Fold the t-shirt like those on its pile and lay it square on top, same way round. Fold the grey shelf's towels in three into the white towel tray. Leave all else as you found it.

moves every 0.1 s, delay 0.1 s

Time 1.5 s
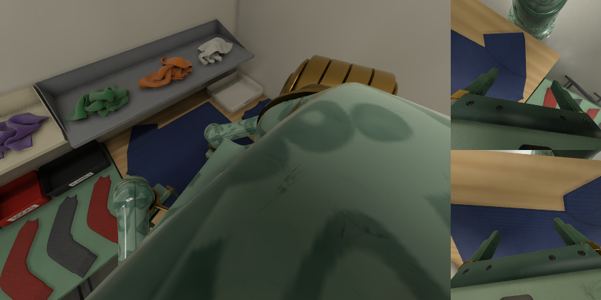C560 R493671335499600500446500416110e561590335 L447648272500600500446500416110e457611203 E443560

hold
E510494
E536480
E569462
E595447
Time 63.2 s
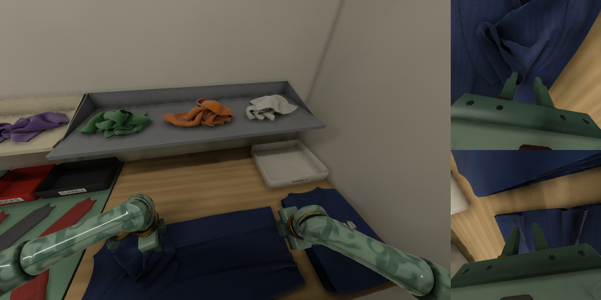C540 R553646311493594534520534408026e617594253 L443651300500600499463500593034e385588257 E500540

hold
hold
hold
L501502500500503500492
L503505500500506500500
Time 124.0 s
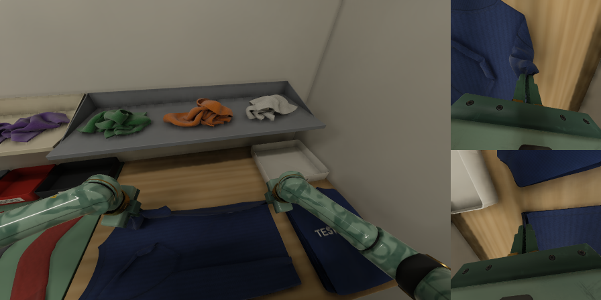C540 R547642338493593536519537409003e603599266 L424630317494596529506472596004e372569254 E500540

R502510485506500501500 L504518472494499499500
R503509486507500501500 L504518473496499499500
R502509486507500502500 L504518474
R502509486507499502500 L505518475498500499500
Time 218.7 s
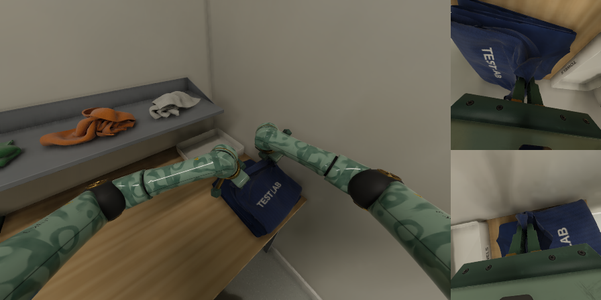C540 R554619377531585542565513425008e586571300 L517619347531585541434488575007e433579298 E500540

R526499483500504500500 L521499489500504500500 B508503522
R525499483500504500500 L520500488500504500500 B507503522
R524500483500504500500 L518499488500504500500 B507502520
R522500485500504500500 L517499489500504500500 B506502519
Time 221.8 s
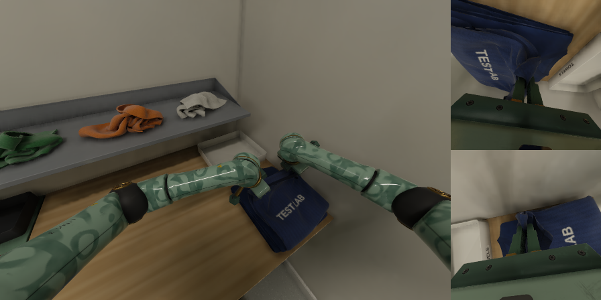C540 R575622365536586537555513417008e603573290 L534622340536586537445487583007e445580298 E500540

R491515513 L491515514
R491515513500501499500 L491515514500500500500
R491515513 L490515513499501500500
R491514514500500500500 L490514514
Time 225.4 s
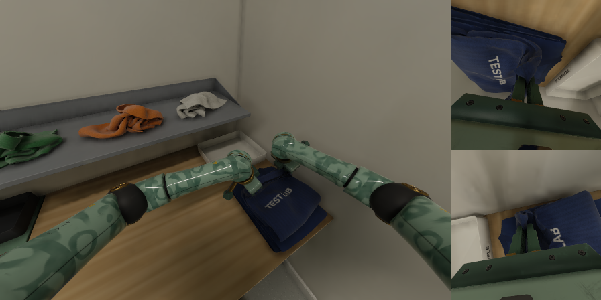C540 R570627370534588533554510417008e595574294 L529627345535588533446490584007e444581298 E500540

hold
hold
R500500500
R498500501 L499499500 B500501499
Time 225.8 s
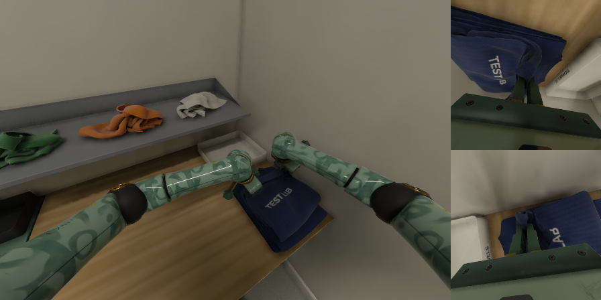C540 R570627370534588532554510416008e595574294 L529627345535588532446490584007e444581298 E500540

R496499504500499500500 L497499501500499501500 B499502495
R493499506500498500500 L494499503500498501500 B498503490
R490499508500497500500 L493500504500497500500e495497502 B498505486
R488499510500496500500 L491499505500496500500 B498507483
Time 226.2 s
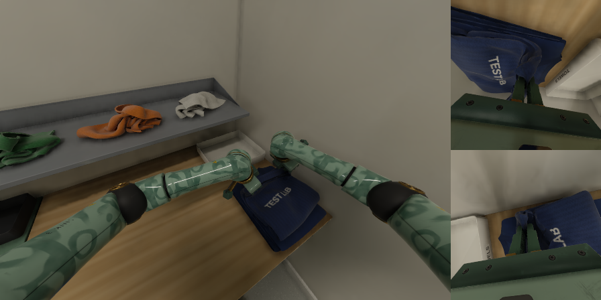C540 R569627371534588533555509417008e594574294 L529627345534588533445490583007e444581298 E500540

R487499512500496500500 L489499506500496500500 B497508481
R486499511501496500500 L489499506500496500500 B497508480
R486499510501496500500 L490499505500496500500 B497507480
R488500510500497500500 L491499505500497500500 B497506481
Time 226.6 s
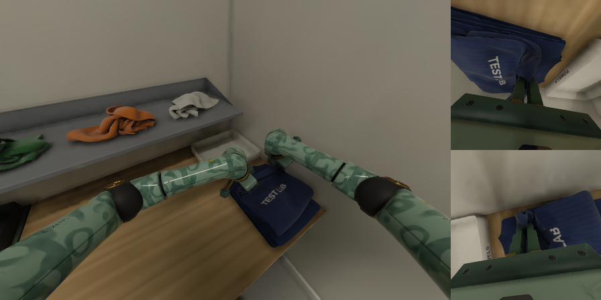C540 R563627376532588535560510420008e588573298 L524627348532588534440490580007e441580298 E500540

R489500509500497500500 L492500505501497500500 B497506484
R491499506 L494500503 B498505488
R495499503501498500500 L496499501500499500500 B499503493
R498500501
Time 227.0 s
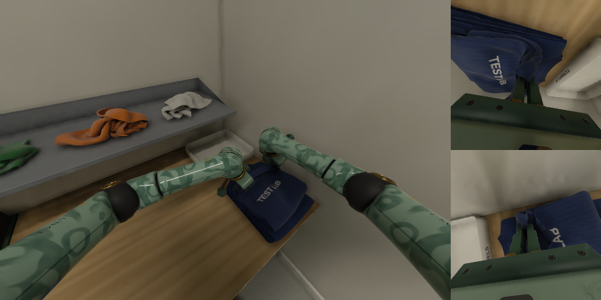C540 R559627380530588536563510423008e582573300 L521627350530588536437490577007e439580298 E500540

R500500500500500500500
hold
hold
hold
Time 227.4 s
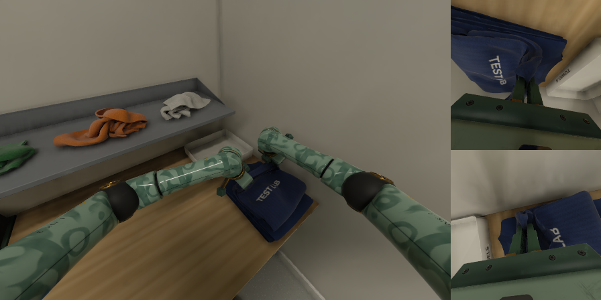C540 R558627380530588536564510424008e582573300 L520627350530588536437490577007e439580298 E500540

hold
hold
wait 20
R503493495 L503494495
R507487489499500500500 L507487489499500500500
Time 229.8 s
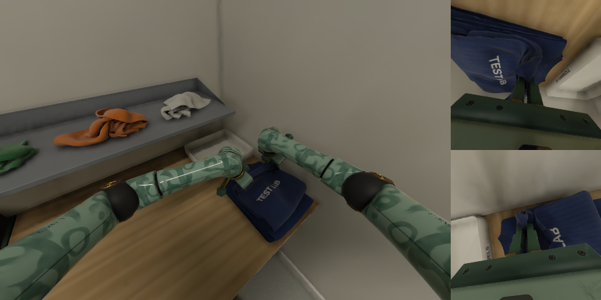C540 R558627380530588536564510424008e582573300 L520627350530588536437490577007e439580298 E500540

R512481484 L511480484
R514478482498501500500 L513478481498500500500
R514476481 L514477480
R514476480498500500500 L514476480498501500500
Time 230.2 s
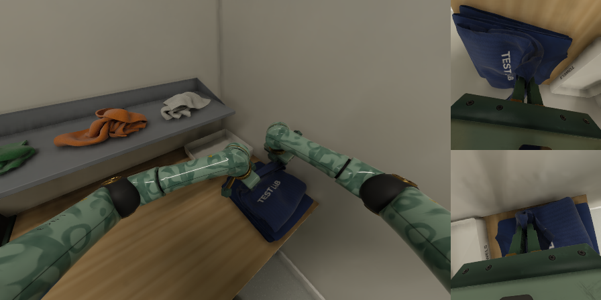C540 R562620374530589535563509423008e590571298 L525620344530589535437492577007e441577300 E500540

R515476480498500499500 L513476480498501500500
R515476480497501499500 L513475480498500500500
R514475480 L514476479498500500500
R514475481498501500500 L514476480498501500500
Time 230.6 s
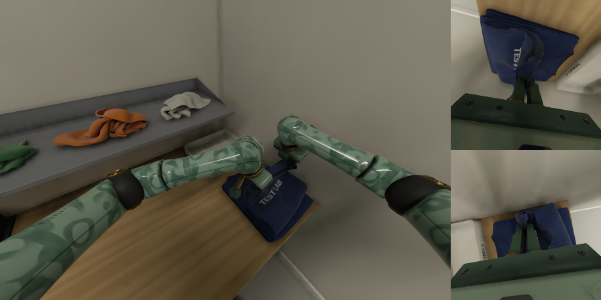C540 R569609365531590532563506423008e600568295 L531609335531590532437494577007e445573302 E500540

R515476481498501500500 L514476480498501500500
R514477481497501500500 L513477481498500500500
R511481484 L510481484498500500500
R508486489 L507487489
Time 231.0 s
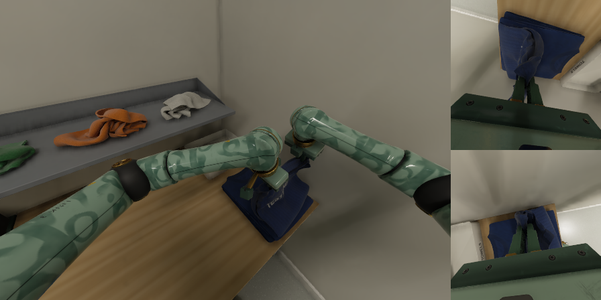C540 R575599357531590529563504422008e608563291 L537599327531591529437496578007e450567304 E500540

R504492495 L503493494
hold
hold
hold
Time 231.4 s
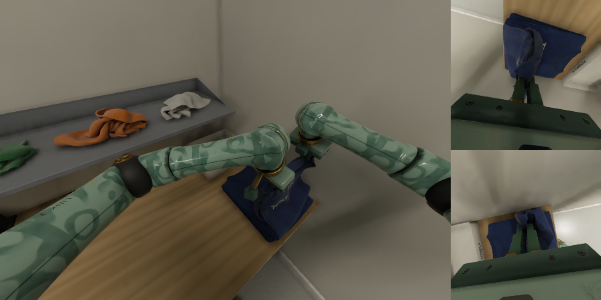C540 R576597355531591529562504422008e611560290 L539597325531591528437497578007e452564304 E500540

hold
hold
R500499499
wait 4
R503491495499500500500 L502492495
R506482491 L505483491499500500500
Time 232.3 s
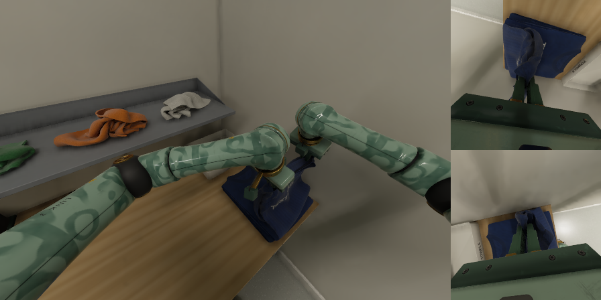C540 R576596355531591528562503422008e611560290 L538596325531591528437497578007e452564304 E500540

R509476486499500500500 L509475486
R512474483498500500500 L512473482498501500500
R514474480 L513474479
R514475479498501500500 L514476479498500500500
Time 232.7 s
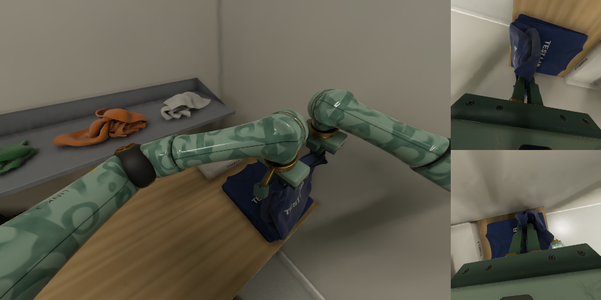C540 R580586349531591527563502422008e615554288 L543586319531591526438499578007e456557306 E500540

R515478478498501500500 L514478478498500501500
R516481477498500500500 L515481477
R517484476498500501500 L517484475499501501500
R517486475 L517486475e521487494
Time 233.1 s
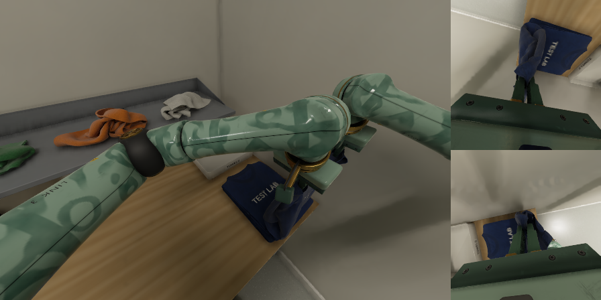C540 R587577340530592525562501422008e623546281 L549578310530592525438500578007e463548305 E500540

R515490479499500501500 L514489479499500500500
R510494485 L509493485499500500500
R505497492499500500500 L504497493
L501499497
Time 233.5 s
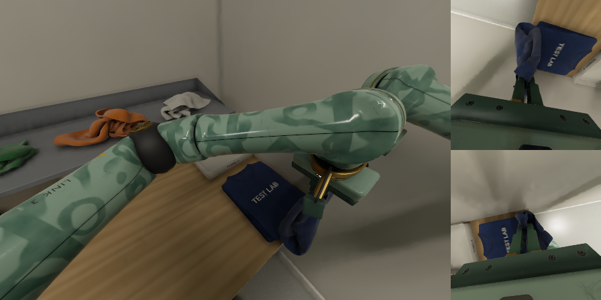C540 R592574332529593524562501422008e628543273 L555574302529593523438500578007e470543303 E500540

hold
hold
hold
hold
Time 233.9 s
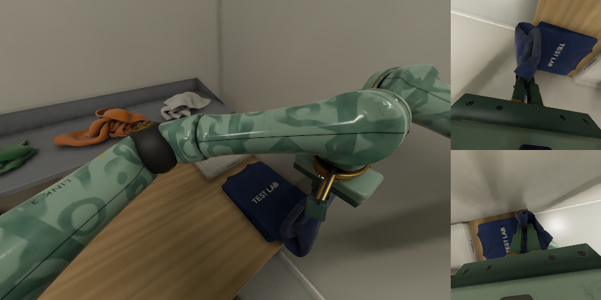C540 R593574332529593524562500422008e629542273 L555574302530593523438500579007e471543303 E500540

hold
hold
hold
hold
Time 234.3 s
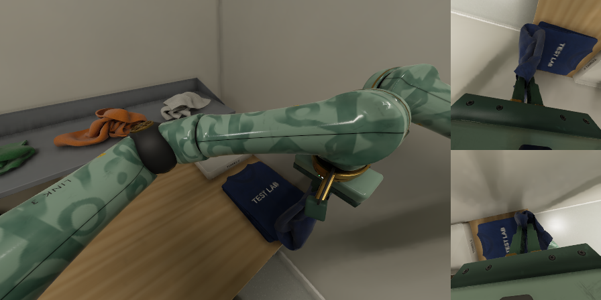C540 R593574332529593524562500422008e629542273 L555574302530593523438500579007e471543303 E500540

hold
hold
hold
hold
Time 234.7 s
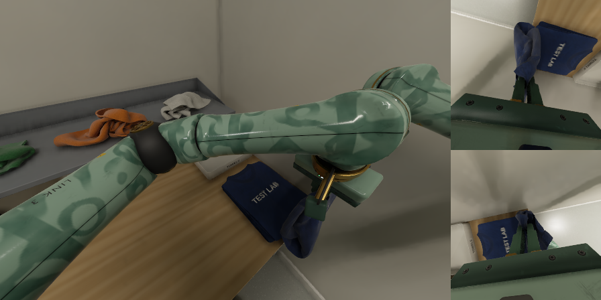C540 R593574332529593524562500422008e629542273 L555574302530593523438500579007e471543303 E500540

hold
hold
hold
hold
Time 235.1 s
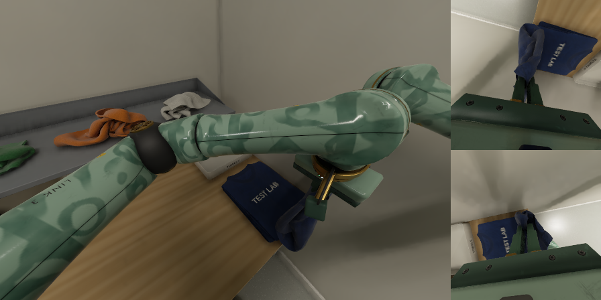C540 R593574332529593524562500422008e629542273 L555574302530593523438500579007e471543303 E500540

hold
hold
hold
hold
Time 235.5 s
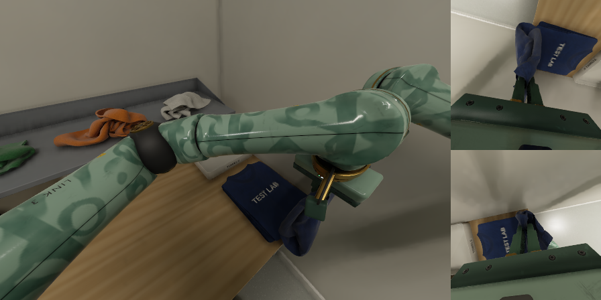C540 R593574332529593524562500422008e629542273 L555574302530593523438500579007e471543303 E500540

hold
hold
hold
hold
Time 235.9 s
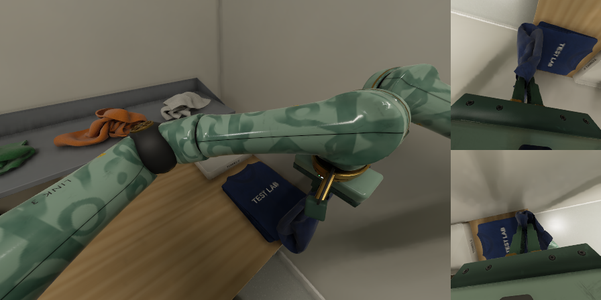C540 R593574332529593524562500422008e629542273 L555574302530593523438500579007e471543303 E500540

hold
hold
hold
hold
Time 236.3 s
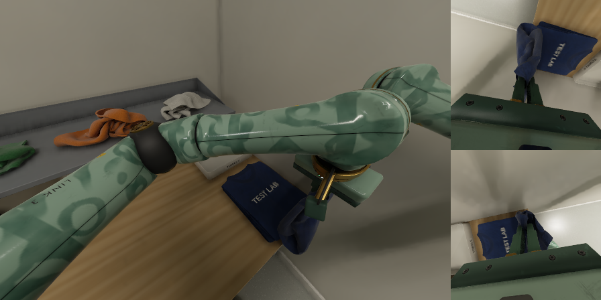C540 R593574332529593524562500422008e629542273 L555574302530593523438500579007e471543303 E500540

hold
hold
R497504503 L497505503
R495510507 L494510507
R492516511 L491516511
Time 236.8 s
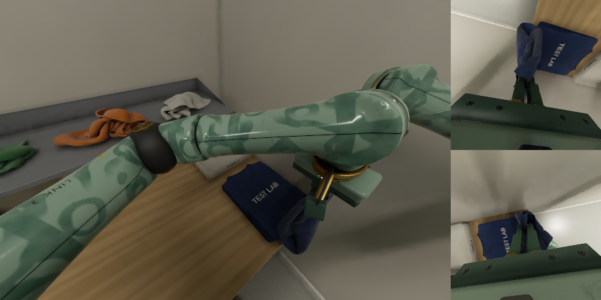C540 R593574332529593524562500422008e628543273 L555574302530593523438500579007e470543303 E500540

R491519513 L490519513
R490522513 L490521513
R490522513 L490521513
R490521513501500500500 L490521513501499501500e490520500
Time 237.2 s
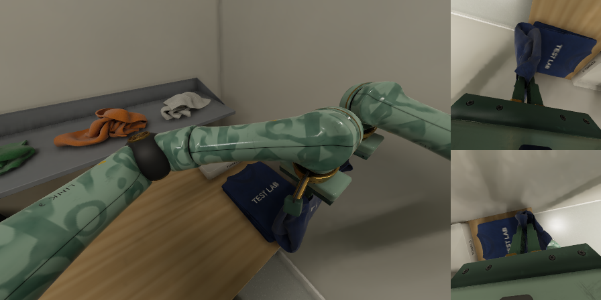C540 R589583337529593523562500422008e625548278 L551583308530593523438500579007e465550304 E500540

R489520514502500500500 L489520514
R489519514502500500500 L489520514502500500500
R488519515502499500500 L488519515
R488519515502499500500 L488519515502500500500
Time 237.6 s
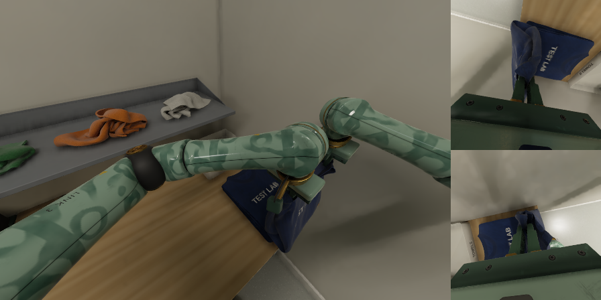C540 R585591343529593524562501422008e621554282 L547591313529593524438499578007e460558304 E500540

R488518515503500500500 L488518516502499500500
R488518516503500500500 L488518516502500499500
R488518516e485518508 L487518516502500499500
R488519515502499500500 L488518515502500500500
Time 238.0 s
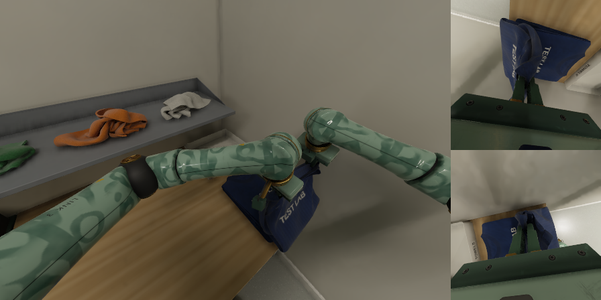C540 R579600351529592527562504422008e615560286 L541601321529592527438497578007e454565304 E500540

R488519515 L489519515502499501500
R489519515503500500500 L488519516502499500500
R489519515503500500500 L488519516502500500500
R488519515503499500500 L488519516502500500500
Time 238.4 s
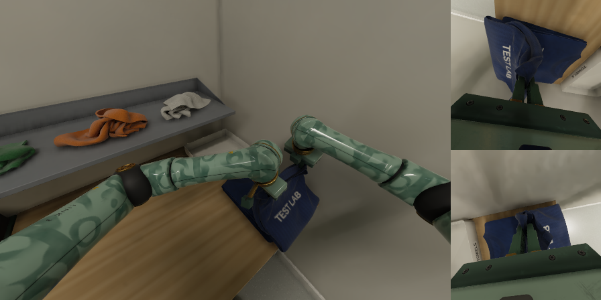C540 R575608357528591529563505422008e608567289 L537608327529591530437495577007e450570303 E500540

R488518515 L489519515502500500500
R489518515502500500500 L488519515502499500500
R489519516502500500500 L488518516502499500500
R489518516503499500500 L488518515502500500500
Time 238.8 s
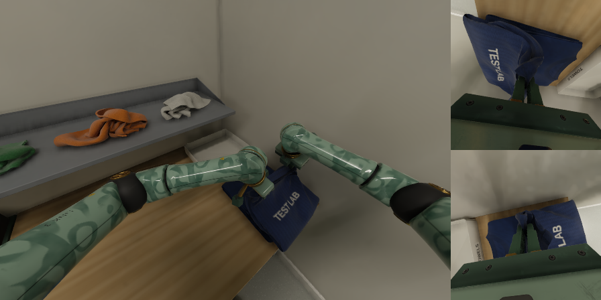C540 R570616363528590532563508423008e601571292 L532616334528590532437493577007e445575301 E500540

R488518515503499500500 L488519516502500500500
R488518515 L488519516502500500500
R488518516503500500500 L488518516502500501500
R487517516 L487517516503499501500
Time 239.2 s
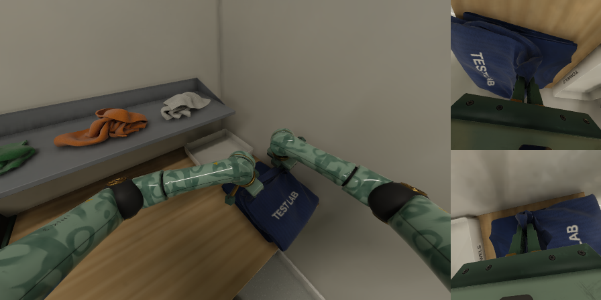C540 R564625371528590535564510423008e593575295 L526626341528589535437490577007e442578299 E500540

R487517516503499501500 L487517516503499500500
R487517517504499501500 L487517516503499500500
R487517517504499500500 L487517517503500500500
R487517516503499500500 L487517517503500501500
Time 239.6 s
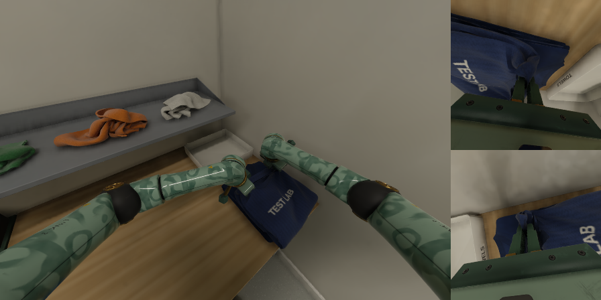C540 R559633379527588538564513424008e584577298 L521634349527588538436487576007e440581298 E500540

R487517517503499501500 L487517517503499501500
R487517517504499501500 L487516517503499500500
R488515516 L487515516503499500500
R490511513503500500500 L489512513503499500500
